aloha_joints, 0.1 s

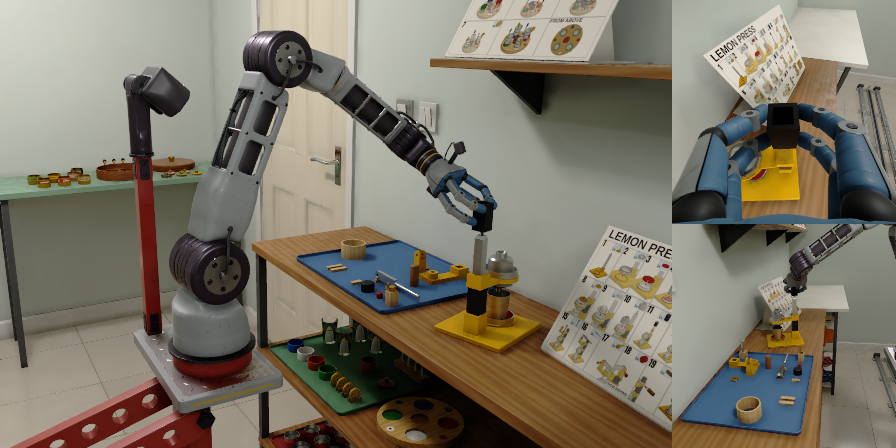R joints -5 17 108 -67 64 -154, 852 -165 1109, 23 -82 -53, -96 -27 0, 25, tips 19 -21 146, 18 20 146, -18 20 146, -18 -21 146. Torso joints 346. Base. Camera -102 -1180 1449, 49 83 -26, 86 -50 1
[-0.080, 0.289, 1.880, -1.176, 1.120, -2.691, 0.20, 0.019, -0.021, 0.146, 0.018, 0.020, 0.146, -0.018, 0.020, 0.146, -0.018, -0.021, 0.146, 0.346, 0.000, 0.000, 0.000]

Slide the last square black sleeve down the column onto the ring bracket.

[-0.080, 0.313, 1.907, -1.201, 1.100, -2.637, 0.08, 0.019, -0.006, 0.141, 0.018, -0.002, 0.137, -0.018, -0.001, 0.137, -0.018, 0.002, 0.137, 0.346, 0.000, 0.000, 0.000]
